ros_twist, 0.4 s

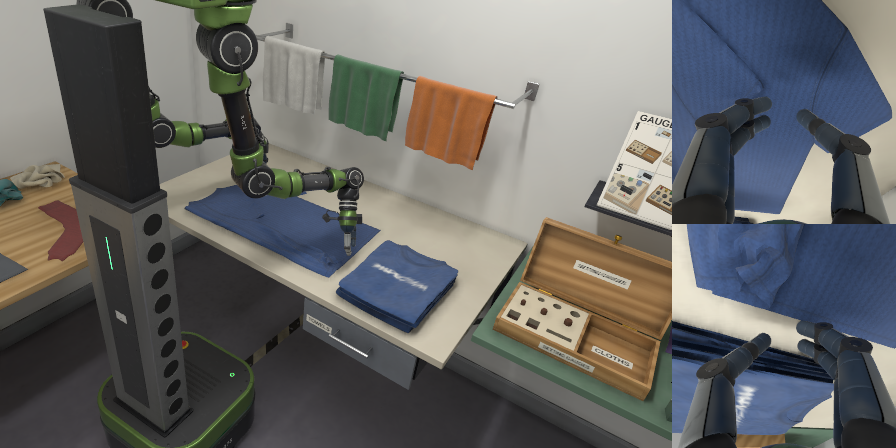R 405 -450 868, 12 -8 -99, 90 43 8, 28, tips 0 -23 146, 12 22 147, -12 22 147. L 569 76 905, -1 0 -100, 99 12 -1, 28, tips 0 23 146, 12 -22 146, -12 -22 147. Base. Camera -868 -1091 1854, 74 41 -53, 53 -85 8

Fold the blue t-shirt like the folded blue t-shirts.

right_twist: {linear: {x: 0.073, y: -0.044, z: 0.047}, angular: {x: -0.20, y: -0.43, z: -0.54}}
right_gripper: {position: 0.028}
right_thumb: {thumb_x: 0.000, thumb_y: 0.000, thumb_z: 0.000}
right_index: {index_x: 0.000, index_y: 0.000, index_z: 0.000}
right_middle: {middle_x: 0.000, middle_y: 0.000, middle_z: 0.000}
left_twist: {linear: {x: 0.021, y: -0.002, z: 0.011}, angular: {x: 0.00, y: 0.00, z: -0.02}}
left_gripper: {position: 0.027}
left_thumb: {thumb_x: 0.000, thumb_y: 0.000, thumb_z: 0.000}
left_index: {index_x: 0.000, index_y: 0.000, index_z: 0.000}
left_middle: {middle_x: 0.000, middle_y: 0.000, middle_z: 0.000}
cmd_vel: {linear: {x: 0.000, y: 0.000}, angular: {z: 0.000}}
